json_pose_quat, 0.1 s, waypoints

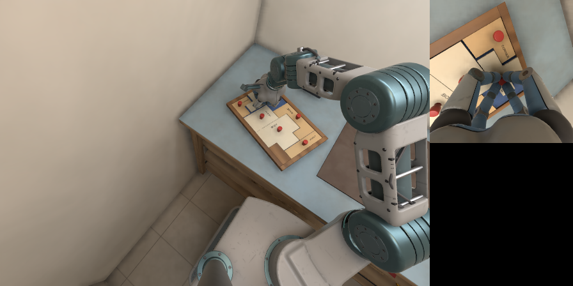R 528 351 50, 23 22 -95, 97 -9 22, 12, tips 0 -15 157, 17 0 157, 0 16 157, -14 0 156. Base. Camera -9 199 726, 35 25 -90, 58 -81 0
{"arm": {"position": [0.528, 0.351, 0.050], "rotation": [0.000, -0.719, -0.676, -0.162], "gripper": 0.012, "thumb": [0.000, -0.015, 0.157], "index": [0.017, 0.000, 0.157], "middle": [0.000, 0.016, 0.157], "ring": [-0.014, 0.000, 0.156]}, "base": [0.000, 0.000, 0.000]}

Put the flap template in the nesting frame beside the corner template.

{"arm": {"position": [0.528, 0.351, 0.048], "rotation": [0.001, -0.714, -0.680, -0.166], "gripper": 0.000, "thumb": [0.000, -0.002, 0.149], "index": [-0.007, 0.000, 0.142], "middle": [-0.001, -0.009, 0.142], "ring": [0.004, 0.000, 0.145]}}
